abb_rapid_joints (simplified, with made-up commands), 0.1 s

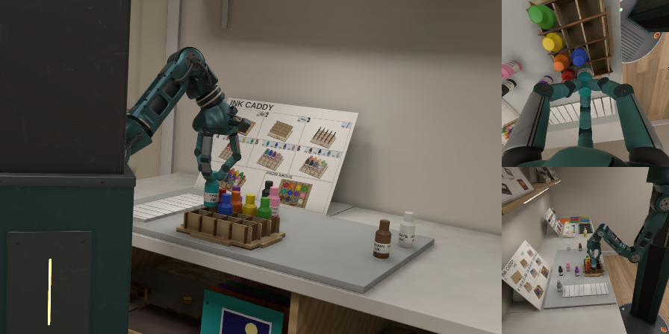R joints 59 12 124 -22 -101 -156, 238 -337 137, 0 0 -100, 7 100 0, 13, tips 0 -15 151, 12 7 152, -13 7 152. Torso joints 735. Base. Camera -1110 10 405, 94 -30 -17, -29 -95 7
MoveAbsJ [58.6,12.2,124.1,-22.2,-101.0,-155.8], v10, fine, tool0;
g_MoveTo 12.9;
Set_thumb [0.0,-15.3,151.3];
Set_index [12.2,7.1,151.7];
Set_middle [-12.8,7.4,151.6];
Set_torso [735.1];
Set_base [0.0,0.0,0.0];

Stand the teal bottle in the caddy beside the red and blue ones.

g_MoveTo 10.1;
Set_thumb [0.0,5.9,139.1];
Set_index [-13.8,-9.9,131.7];
Set_middle [14.3,-7.7,131.6];
Set_base [0.3,0.0,0.0];
